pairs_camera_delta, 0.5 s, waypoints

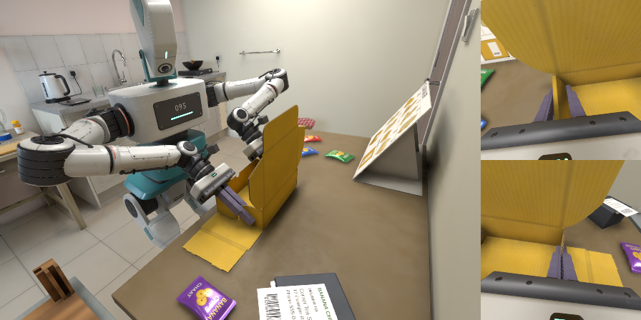R 28 157 622, 73 67 -16, -55 42 -72, 2. L 158 59 775, 65 76 -3, -54 43 -72, 28. Camera 451, -7 -89 -45

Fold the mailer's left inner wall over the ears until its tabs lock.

R: position x=+0 y=+1 z=-1 rotation rx=-0.1 ry=+0.1 rz=+0.2 grip=-2 | L: position x=+7 y=-5 z=+1 rotation rx=+5.2 ry=+0.9 rz=-0.7 grip=-9
